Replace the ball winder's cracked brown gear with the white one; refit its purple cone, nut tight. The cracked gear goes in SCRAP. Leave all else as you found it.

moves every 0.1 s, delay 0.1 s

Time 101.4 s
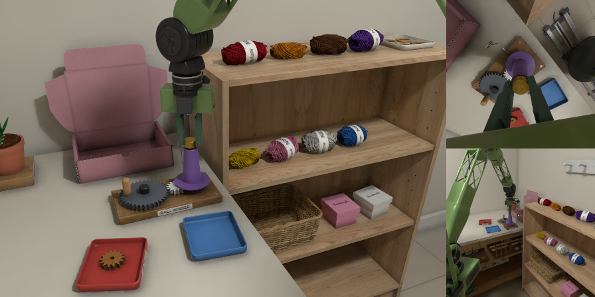C527 R482599454500600500598500481027e548452411

R500500500500540500500
R500500500500540500500
R500500500500540500500
R500500500500540500500
R500500500500540500500
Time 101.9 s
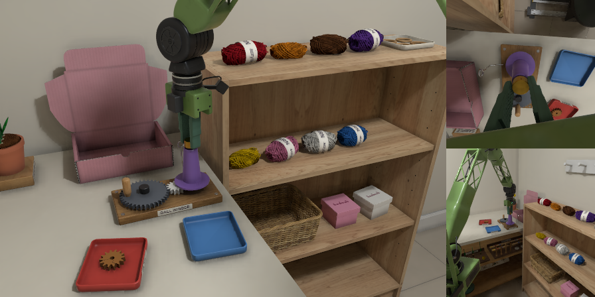C527 R482599454500600500559500419027e548452411

R500500500500540500500
R500500500500540500500
R500500500500541500500
R500500500500541500500
R500500500500540500500
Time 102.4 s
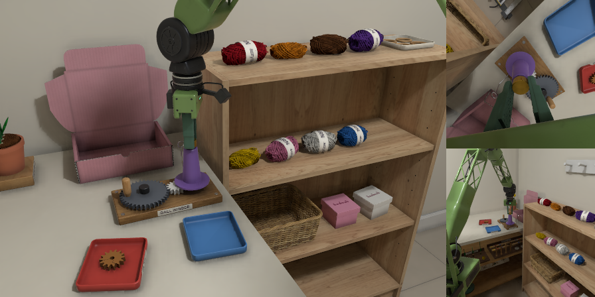C527 R482599454500600500486500401027e548452411

R500500500500540500500
R500500500500540500500
R500500500500540499500
R500500500500540499500
R500500500500540500500
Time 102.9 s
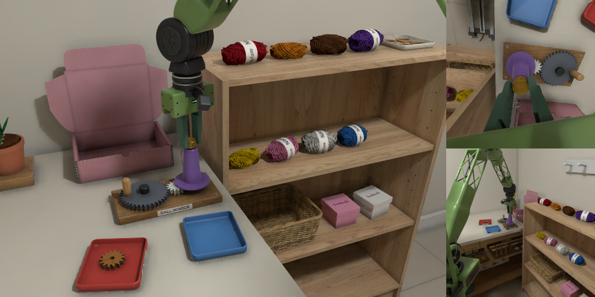C527 R482600454500600500422500437027e548452411

R500500500500540500500
R500500500500540500500
R500500500500540500500
R500500500500540500500
R500500500500540500500
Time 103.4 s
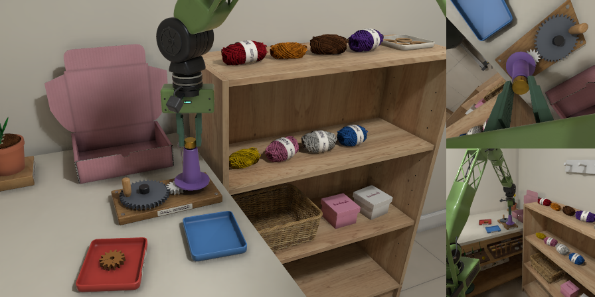C527 R482600454500600500400500508027e548452411

R500500500500540499500
R500500500500540499500
R500500500500540500500
R500500500500540500500
R500500500500540500500
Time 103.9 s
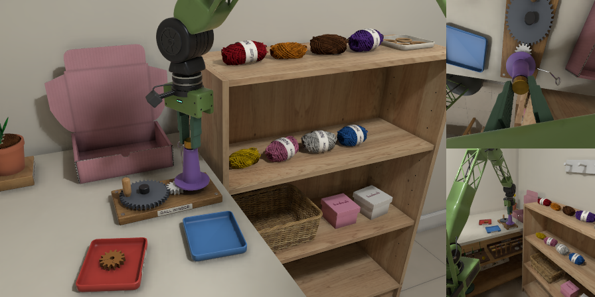C527 R482600454500600500433500574027e548452411

R500500500500540500500
R500500500500541500500
R500500500500541500500
R500500500500540500500
R500500500500540500500
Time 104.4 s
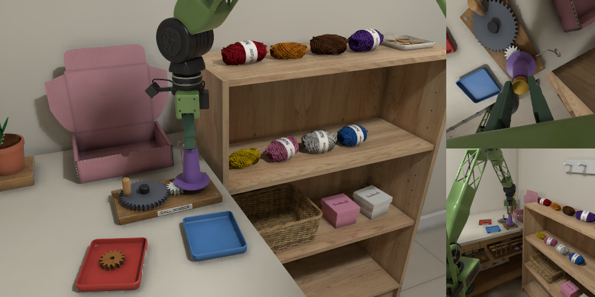C527 R481600454500600500502500600027e548452411

R500500500500531500500
R500500500500515500500
hold
hold
R500500500500500500510
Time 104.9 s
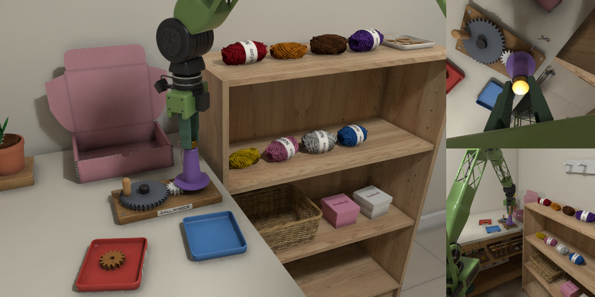C527 R482600454500600500537500593027e548452411

R500500500500500500508
hold
hold
R500500500500497500500
R500500500500483500500
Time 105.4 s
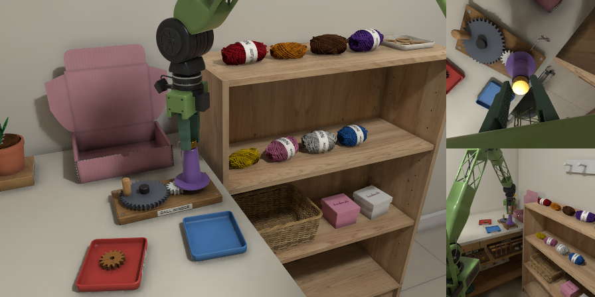C527 R481600454500600500537500593035e548452411

R500500500500468500500
R500500500500461500500
R500500500500460500500
R500500500500460500500
R500500500500460500500
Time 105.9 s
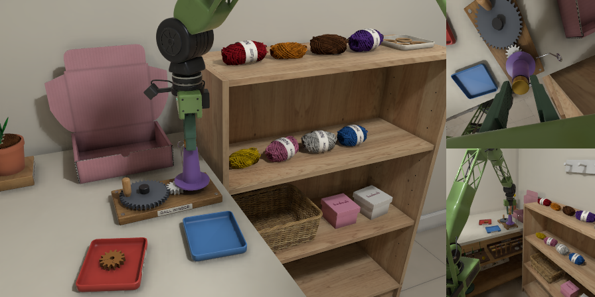C527 R481600454500600500476500597035e548452411

R500500500500460500500
R500500500500460500500
R500500500500460500500
R500500500500460500500
R500500500500460500500
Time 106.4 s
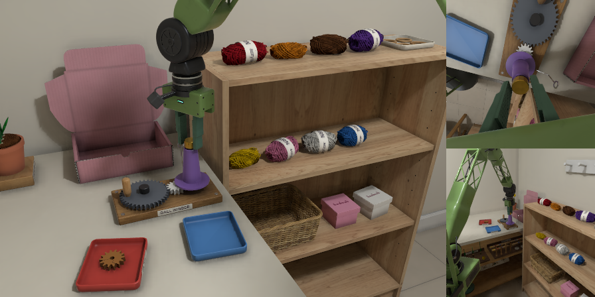C527 R481600454500600500416500554035e548452411

R500500500500460500500
R500500500500460500500
R500500500500460500500
R500500500500460500500
R500500500500460500500
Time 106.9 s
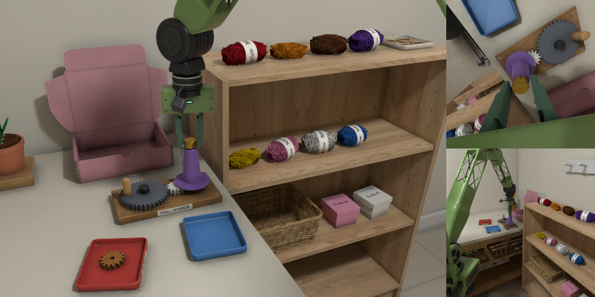C527 R481600454500600500402500481035e548452411

R500500500500460500500
R500500500500460500500
R500500500500460500500
R500500500500460500500
R500500500500460500500
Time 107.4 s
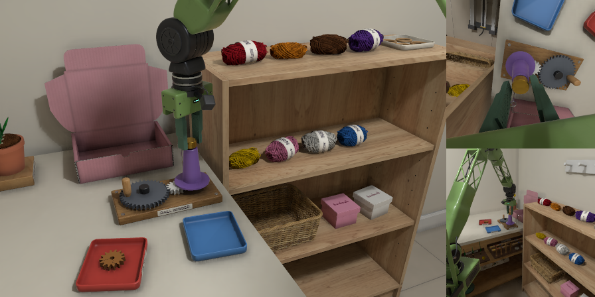C527 R481600454500600500441500419035e548452411

R500500500500460500500
R500500500500460500500
R500500500500460500500
R500500500500460500500
R500500500500460500500
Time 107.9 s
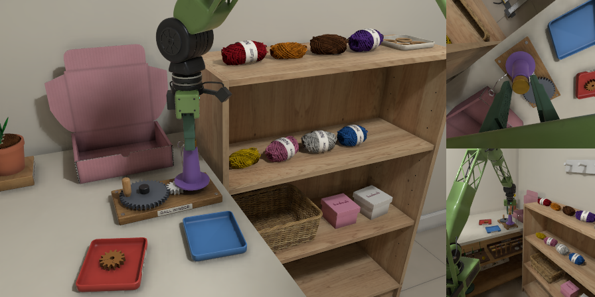C527 R481600454500600500513500401035e548452411

R500500500500460500500
R500500500500460500500
R500500500500460500500
R500500500500460500500
R500500500500460500500
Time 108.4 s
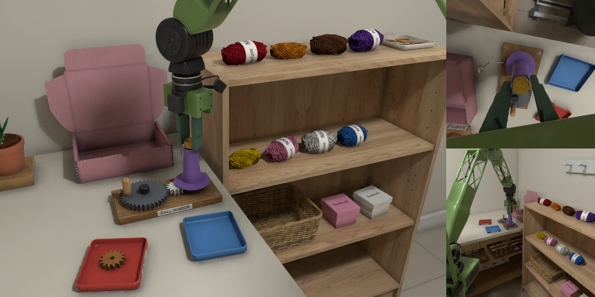C527 R482600454500600500577499437035e548453411

R500500500500460500500
R500500500500461501500
R500500500500461501500
R501500500500460500500
R500500500500460500500
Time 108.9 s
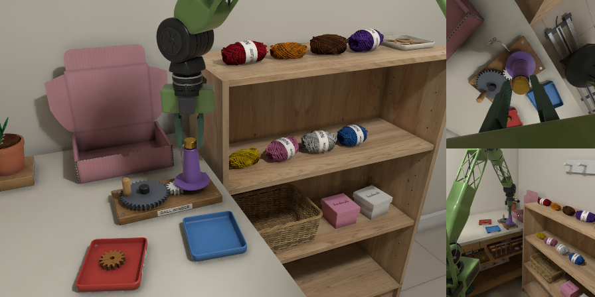C527 R482600454500600500600500506035e548452411

R500500500500460500500
R500500500500460500500
R500500500500462500500
R500500500500477500500
R500500500500492500500
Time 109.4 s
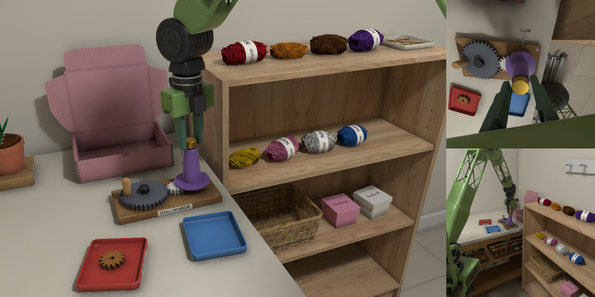C527 R482600454500600500571500570035e548453411

hold
R500500500500500500465
hold
hold
hold
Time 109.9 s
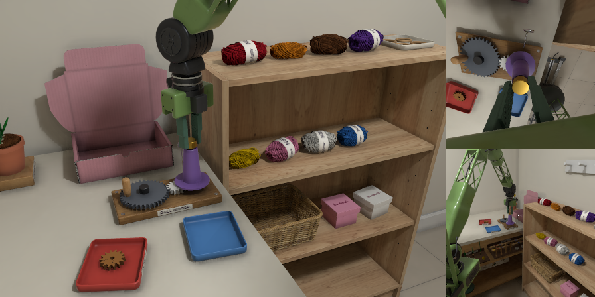C527 R482600454500600500569500572028e548453411

hold
hold
R500500500500503500500
R500500500500517500500
R500500500500532500500
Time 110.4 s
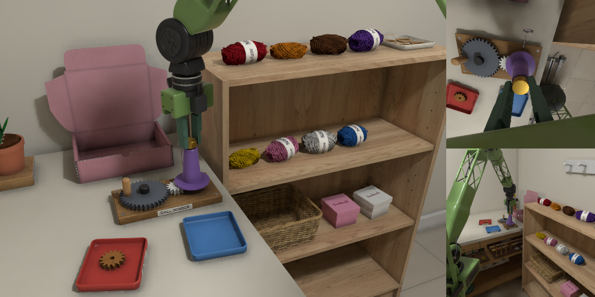C527 R482600454500600500573500569027e548453411

R500500500500539500500
R500500500500540500500
R500500500500540500500
R500500500500540500500
R500500500500540500500
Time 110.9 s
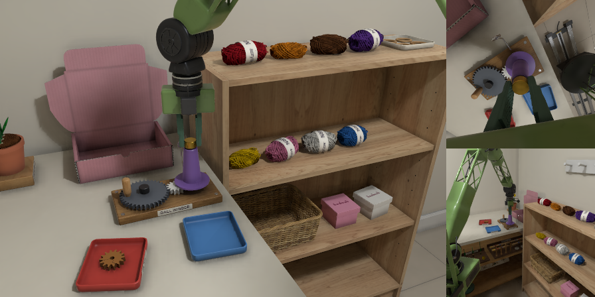C527 R482600454500600500600500503027e548453411

R500500500500540500500
R500500500500540500500
R500500500500540500500
R500500500500540500500
R500500500500540500500
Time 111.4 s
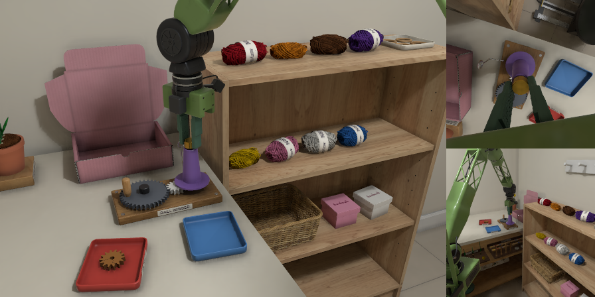C527 R482600454500600500575500434027e548452411

R500500500500540500500
R500500500500540500500
R500500500500540499500
R500500500500540499500
R500500500500541500500
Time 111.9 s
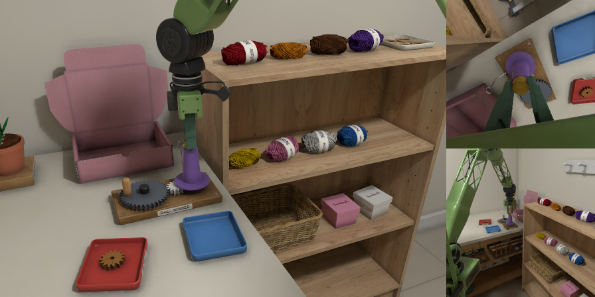C527 R482600454500600500509500400027e548453411

R500500500500541500500
R500500500500540500500
R500500500500540500500
R500500500500540500500
R500500500500540500500
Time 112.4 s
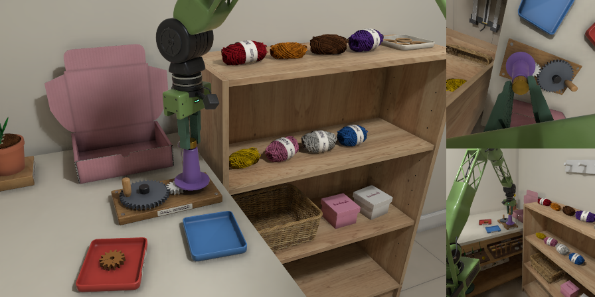C527 R482600454500600500438500422027e548453411

R500500500500540500500
R500500500500540500500
R500500500500540500500
R500500500500540500500
R500500500500540500500
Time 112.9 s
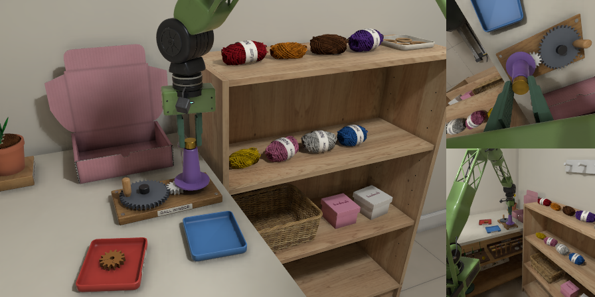C527 R482600454500600500401500485027e548452411

R500500500500540500500
R500500500500540500500
R500500500500540499500
R500500500500540499500
R500500500500540500500
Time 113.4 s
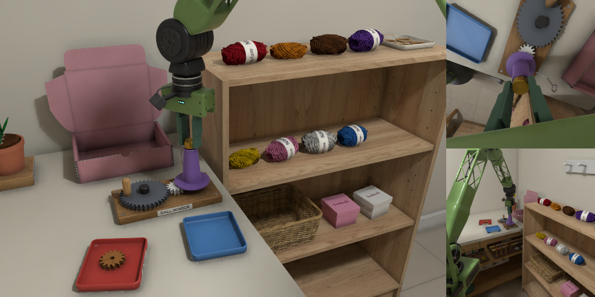C527 R482600454500600500418500557027e548453411

R500500500500540500500
R500500500500540500500
R500500500500541500500
R500500500500541500500
R500500500500540500500
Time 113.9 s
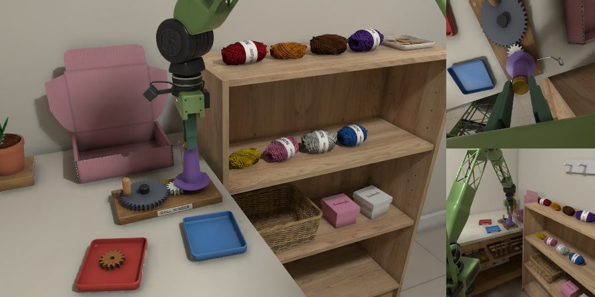C527 R482600454500600500480500598027e548453411

R500500500500540500500
R500500500500537500500
R500500500500523500500
hold
R500500500500501500500
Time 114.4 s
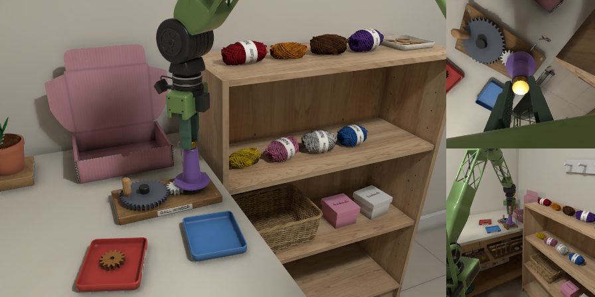C527 R482600454500600500537500593027e548453411

hold
R500500500500500500510
R500500500500500500509
hold
hold
R500500500500497500500
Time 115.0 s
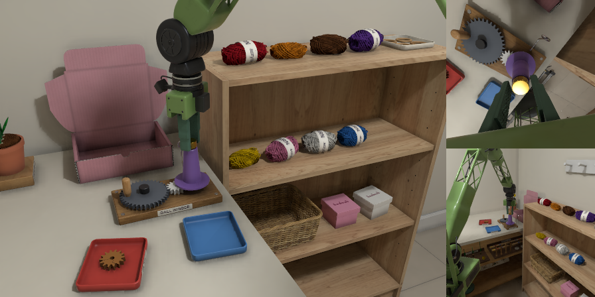C527 R482600454500600500537500593036e548453411

R500500500500483500500
R500500500500469500500
R500500500500462500500
R500500500500460500500
R500500500500460500500
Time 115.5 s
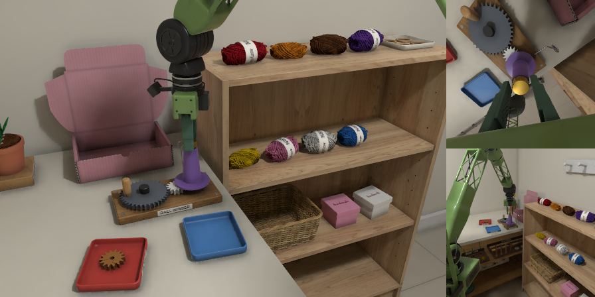C527 R482600454500600500499500600036e548453411

R500500500500460500500
R500500500500460500500
R500500500500460500500
R500500500500460500500
R500500500500460500500
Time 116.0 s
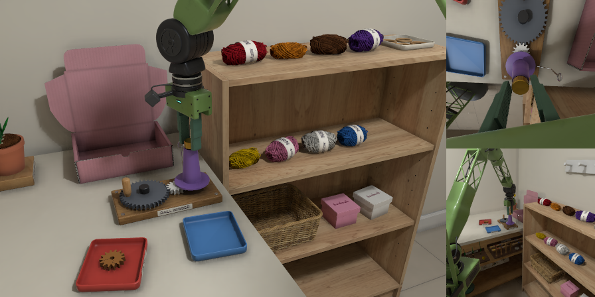C527 R482600454500600500431500572036e548453411

R500500500500460500500
R500500500500460500500
R500500500500460500500
R500500500500460500500
R500500500500460500500
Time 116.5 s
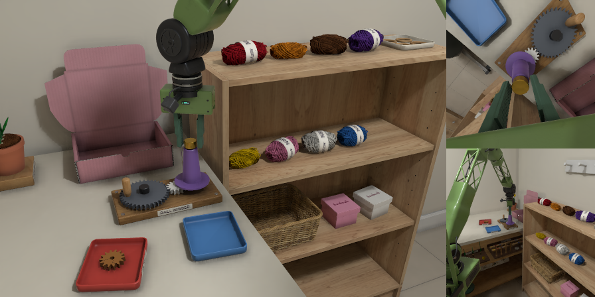C527 R482600454500600500400500505036e548453411

R500500500500460500500
R500500500500460500500
R500500500500460500500
R500500500500460500500
R500500500500460500500
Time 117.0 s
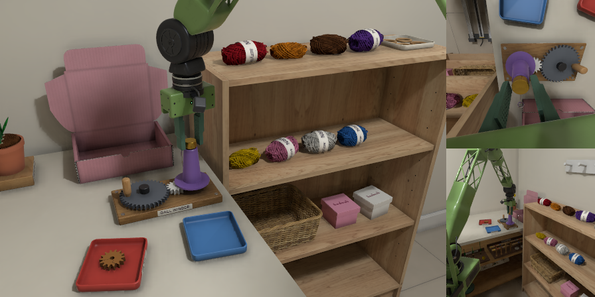C527 R481600454500600500424500435036e548453411

R500500500500460500500
R500500500500460500500
R500500500500460500500
R500500500500460500500
R500500500500460500500
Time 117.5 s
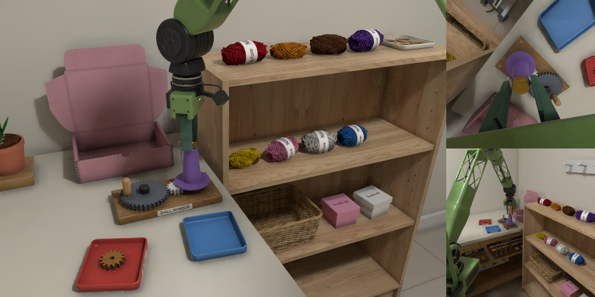C527 R481600454500600500489500401036e548453411

R500500500500460500500
R500500500500460500500
R500500500500460500500
R500500500500460500500
R500500500500460500500
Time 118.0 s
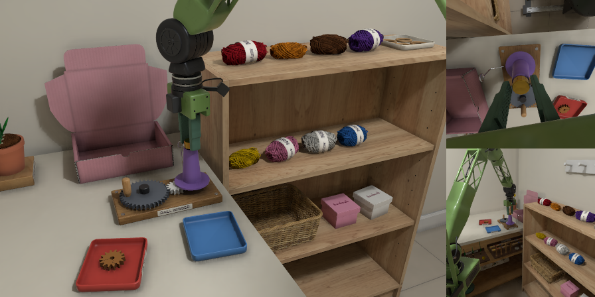C527 R482600454500600500560500420036e548453411

R500500500500460500500
R500500500500460500500
R500500500500460500500
R500500500500460500500
R500500500500460501500
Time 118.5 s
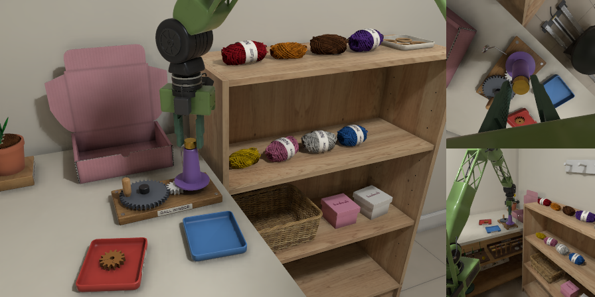C527 R482600454500600500599499484036e548453411

R500500500500460501500
R501500500500460500500
R500500500500460500500
R500500500500463500500
R500500500500477500500
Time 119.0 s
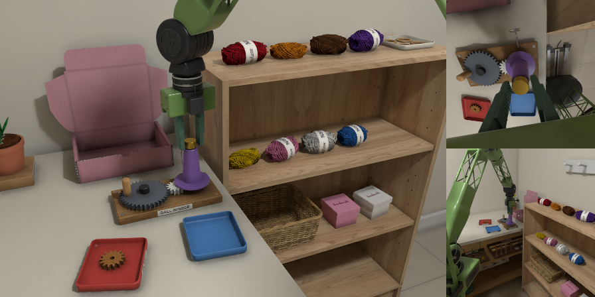C527 R482600454500600500583500556036e548453411

R500500500500492500500
hold
R500500500500500500464
hold
hold
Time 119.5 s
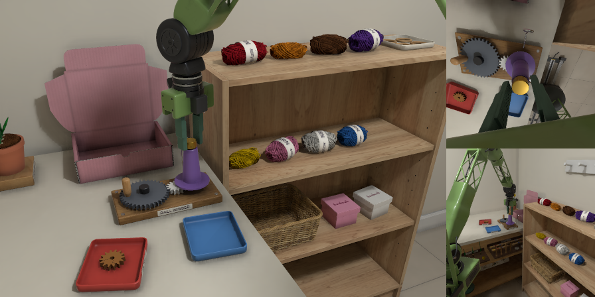C527 R482600454500600500570500572033e548453411

hold
R500499500500503500500
R500499500500517500500
R500499500500532500500
R500499500500539500500
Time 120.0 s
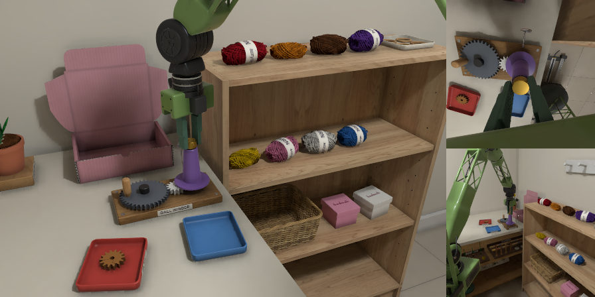C527 R482600454500600500577500564027e548453411

R500499500500540500500
R500499500500540500500
R500499500500540500500
R500499500500540500500
R500499500500540500500
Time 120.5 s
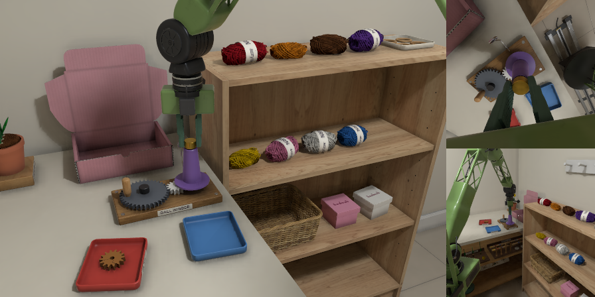C527 R482600454500600500600500495027e548453411

R500499500500540500500
R500499500500540500500
R500499500500540500500
R500499500500540500500
R500499500500540500500
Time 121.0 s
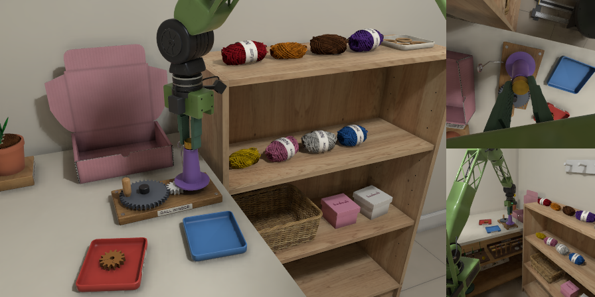C527 R482600454500600500569500428027e548453411

R500499500500541500500
R500499500500541500500
R500499500500540500500
R500499500500540500500
R500499500500540500500
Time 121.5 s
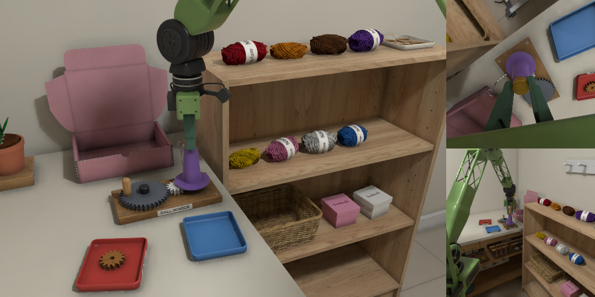C527 R482600454500600500500500400027e548453411

R500499500500540500500
R500499500500540500500
R500499500500540500500
R500499500500540500500
R500499500499540500500
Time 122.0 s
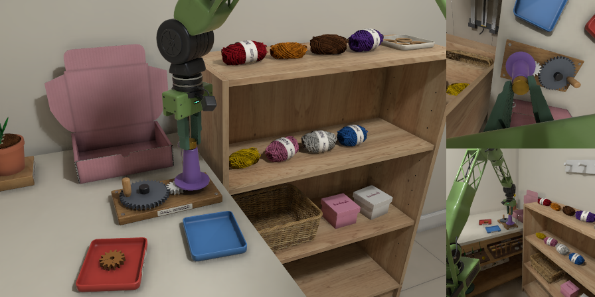C527 R482600454500600500432500427027e548453411

R500499500499540500500
R500499500500540500500
R500499500500540500500
R500499500500540500500
R500499501500540500500
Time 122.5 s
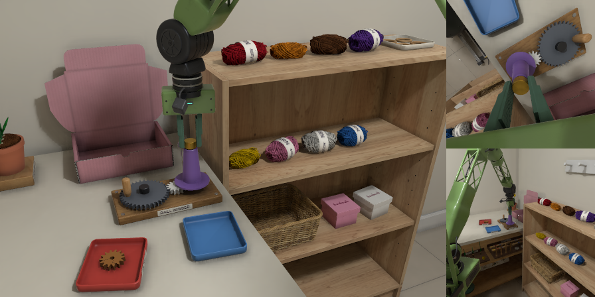C527 R482600454500600500400500494027e548453411

R500499500500540500500
R500499500500540499500
R500499500500540499500
R500499500500540500500
R500499500500540500500
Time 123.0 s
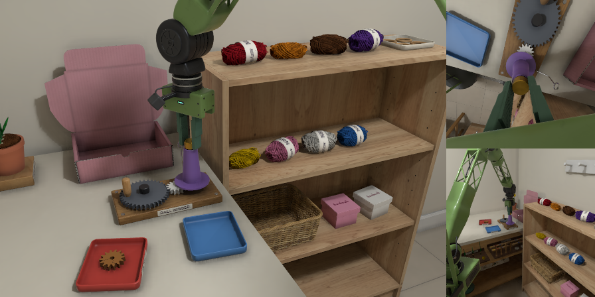C527 R482600454500600500423500564027e548453411

R500499500500540500500
R500499500500541500500
R500499500500541499500
R500499500500540500500
R500499500500540500500
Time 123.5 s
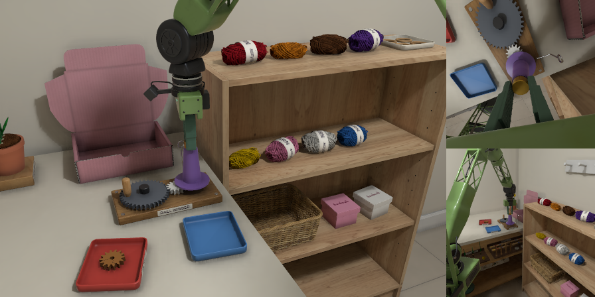C527 R482600454500600500488500599027e548453411

R500499500500537500500
R500499500500523500500
hold
R500499500500501500500
hold
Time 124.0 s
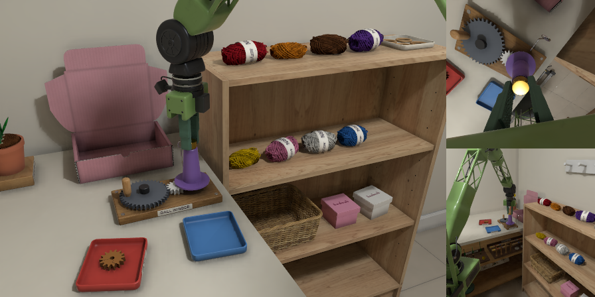C527 R482600454500600500538500593027e548453411

R500499500500500500510
R500499500500500500508
hold
hold
R500501500500497500500
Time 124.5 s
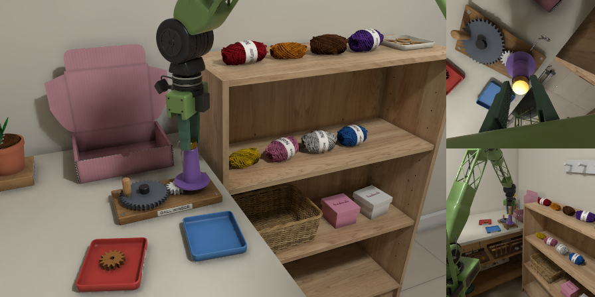C527 R481600454500600500538500593035e548453411

R501501500500483500500
R500500500500468500500
R500499500500461500500
R500500500500459500500
R500500500500459500500
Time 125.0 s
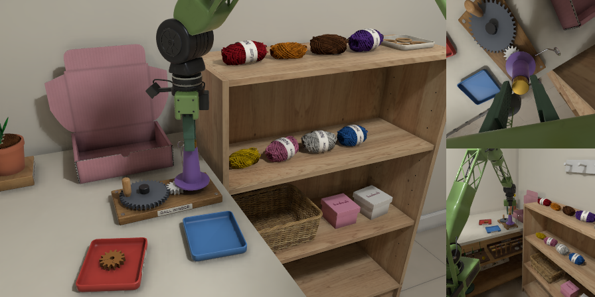C527 R482600454500600500491500600035e548453411

R500500500500459500500
R500500500500459500500
R500500500500459500500
R500500500500460500500
R500500500500460500500
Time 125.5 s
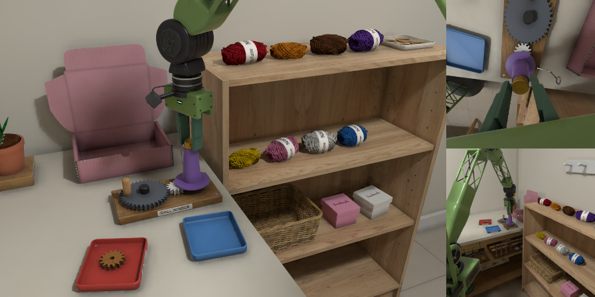C527 R482600454500600500424500565035e548453411

R500500500500459500500
R500500500500459500500
R500500500500459500500
R500500500500464500500
R500500500500480500500
